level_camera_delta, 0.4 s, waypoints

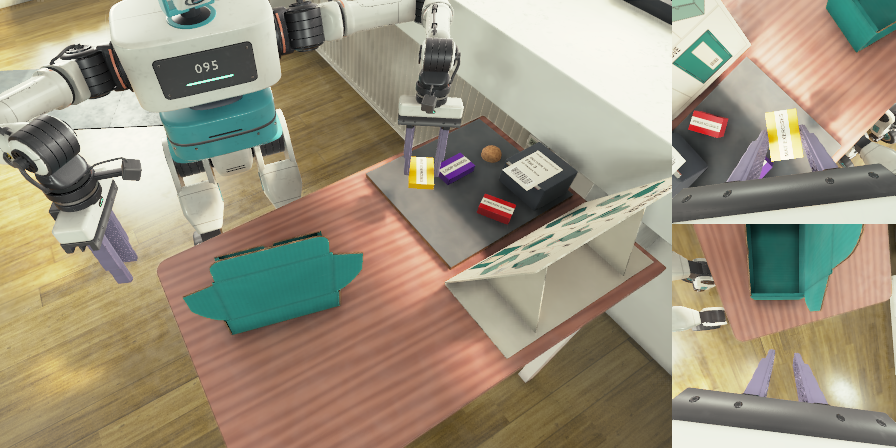R -374 657 409, 3 100 -9, 11 -9 -99, 34. L 176 772 730, -3 97 -25, -99 0 11, 55. Base. Camera 1608, -2 80 60, 100 3 0

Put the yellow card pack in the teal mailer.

L438488418500548500497 B500500500
